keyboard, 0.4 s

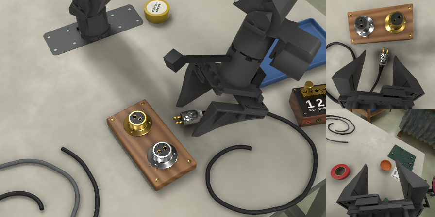R -619 564 221, 75 47 -48, -32 -37 -87, 75. L 33 669 486, -38 88 -29, -32 17 93, 75. Camera 696, -1 80 60, 100 2 0

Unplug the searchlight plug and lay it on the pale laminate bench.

L> d6 r61 w29 k6 l7 x1
